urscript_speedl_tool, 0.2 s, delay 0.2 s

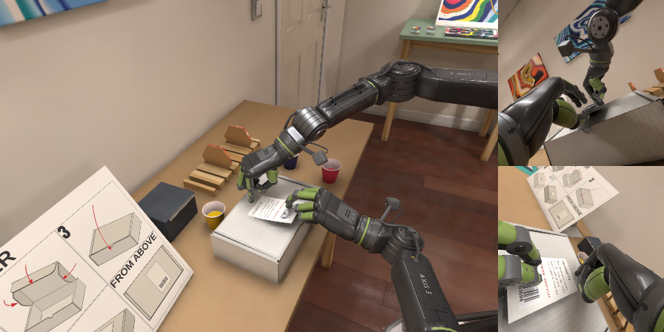R -19 528 583, -24 97 -7, -92 -25 -30, 0, tips 21 44 80, 18 48 125, 6 44 74, -10 40 67, -22 39 60. L 78 505 519, -76 47 44, 46 88 -14, 16, tips 15 -31 125, 23 -62 126, 6 -62 125, -10 -40 66, -21 -39 59. Base. Camera 614, -3 60 80, 100 5 0

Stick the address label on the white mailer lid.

speedl(in_tool([0.000, 0.000, 0.000, 0.00, 0.00, 0.00]), a=5) # right
rq_move(255) # right
set_thumb([0.000, 0.000, 0.000]) # right
set_index([0.000, 0.000, 0.000]) # right
set_middle([0.000, 0.000, 0.000]) # right
set_ring([0.000, 0.000, 0.000]) # right
set_little([0.000, 0.000, 0.000]) # right
speedl(in_tool([0.000, 0.004, -0.007, 0.00, 0.00, 0.00]), a=5) # left
rq_move(212) # left
set_thumb([0.000, 0.000, 0.000]) # left
set_index([0.000, 0.000, 0.000]) # left
set_middle([0.000, 0.000, 0.000]) # left
set_ring([0.000, 0.000, 0.000]) # left
set_little([0.000, 0.000, 0.000]) # left
set_base([0.000, 0.000, 0.00])
